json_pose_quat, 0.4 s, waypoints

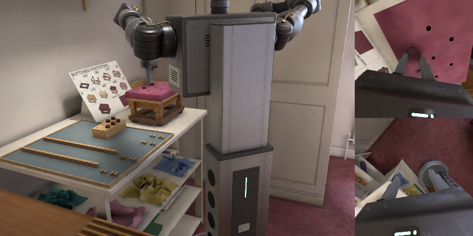R 430 -399 252, 0 0 -100, -93 -36 0, 75. L 639 122 199, -1 0 -100, -97 -24 1, 32. Base. Camera -1023 529 575, 89 -30 -33, -33 -94 -3
{"right": {"position": [0.430, -0.399, 0.252], "rotation": [0.000, 0.825, -0.565, -0.002], "gripper": 0.075}, "left": {"position": [0.639, 0.122, 0.199], "rotation": [0.001, 0.787, -0.617, -0.003], "gripper": 0.032}, "base": [0.000, 0.000, 0.000]}

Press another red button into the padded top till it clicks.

{"right": {"position": [0.430, -0.399, 0.253], "rotation": [0.000, 0.825, -0.565, -0.001]}, "left": {"position": [0.559, 0.247, 0.202], "rotation": [0.001, 0.791, -0.612, -0.002]}}
